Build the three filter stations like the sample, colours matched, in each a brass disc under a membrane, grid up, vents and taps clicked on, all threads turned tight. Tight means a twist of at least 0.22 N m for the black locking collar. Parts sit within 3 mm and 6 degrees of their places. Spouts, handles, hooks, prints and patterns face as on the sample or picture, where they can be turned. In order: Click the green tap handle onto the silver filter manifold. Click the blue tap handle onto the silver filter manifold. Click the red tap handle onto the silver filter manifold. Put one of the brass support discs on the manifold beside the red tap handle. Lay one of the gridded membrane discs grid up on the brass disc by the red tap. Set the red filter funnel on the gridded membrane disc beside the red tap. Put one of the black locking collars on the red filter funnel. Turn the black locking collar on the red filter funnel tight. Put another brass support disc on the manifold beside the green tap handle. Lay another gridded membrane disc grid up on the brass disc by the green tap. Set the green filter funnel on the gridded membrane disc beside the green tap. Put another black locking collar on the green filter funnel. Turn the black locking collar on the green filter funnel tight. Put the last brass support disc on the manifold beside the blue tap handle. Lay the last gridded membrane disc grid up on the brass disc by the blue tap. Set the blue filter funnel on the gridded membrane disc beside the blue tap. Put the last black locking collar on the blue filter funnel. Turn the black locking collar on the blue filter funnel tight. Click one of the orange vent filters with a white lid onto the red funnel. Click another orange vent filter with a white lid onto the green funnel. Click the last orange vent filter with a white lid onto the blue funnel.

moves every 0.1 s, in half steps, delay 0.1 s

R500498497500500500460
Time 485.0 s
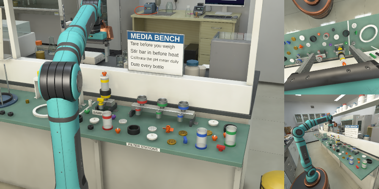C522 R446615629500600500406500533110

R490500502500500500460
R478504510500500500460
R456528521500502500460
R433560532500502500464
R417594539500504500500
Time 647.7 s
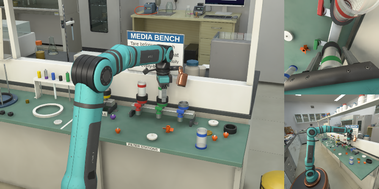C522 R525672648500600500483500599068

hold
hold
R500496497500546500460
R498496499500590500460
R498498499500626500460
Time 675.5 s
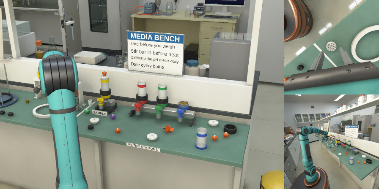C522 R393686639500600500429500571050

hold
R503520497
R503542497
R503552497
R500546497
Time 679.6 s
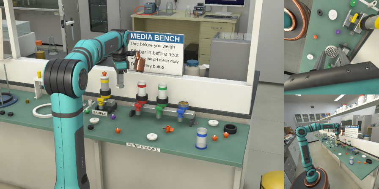C522 R477649638499600500477500597040

R662464498500528497500
R663466497500528497500
R663472497498526499500
R663478497500524500500
R663490497500524500500
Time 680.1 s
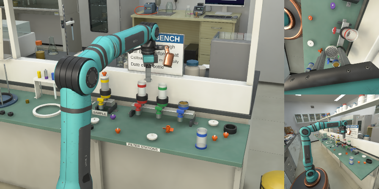C522 R510642638499600500497500600040

R662504498500522497500
R654526498500522497500
R642550497500518497500
R612584498500514500500
R581608498500510500500
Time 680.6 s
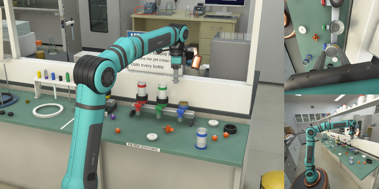C522 R543646638499600500512500599040

R545608499
R521588500
R506552500
R498522499500500497500
hold
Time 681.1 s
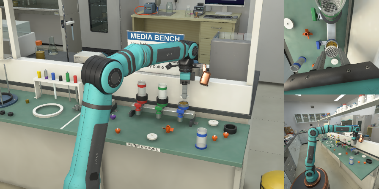C522 R551665638499600500516500599040

hold
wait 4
R494498500
hold
hold
hold
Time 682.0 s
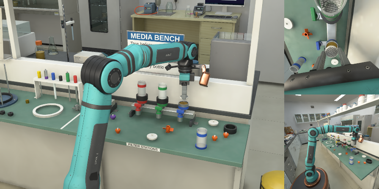C522 R551665638500600500515500599040

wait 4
R497512500
R499526502
R499534502
R498528499
R498522499
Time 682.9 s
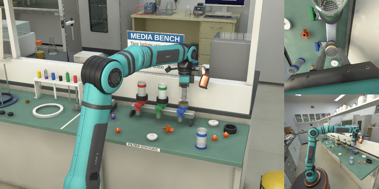C522 R551669638500600500515500599040

R498518499
hold
hold
hold
hold
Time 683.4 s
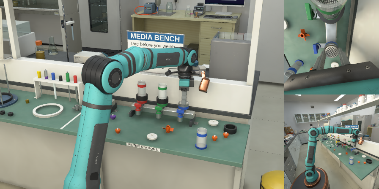C522 R551673638500600500515500599040

hold
R497500497500500500510
hold
hold
R497498500
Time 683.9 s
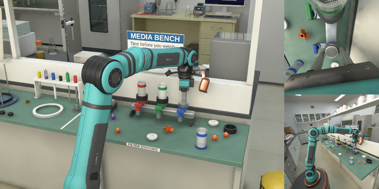C522 R551673638500600500516500599050

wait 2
R498472499500500500504
R498448493
R504436467500504500500
R510442435501508498500
R519464395500514500500
R524484370500518500500
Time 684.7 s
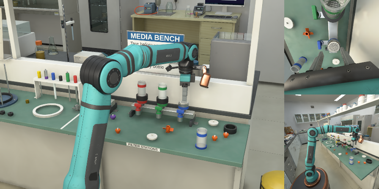C522 R552665634500600500517500598054

R527500355500520500500
R528510350500520500500
R528512347498522499500
R529514349498522499500
R528520353498524499500
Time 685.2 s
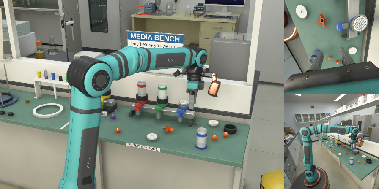C522 R558665605499600501531500595054

R525526363498522499500
R518532392498518499500
R513534427498512499500
R507526461
hold
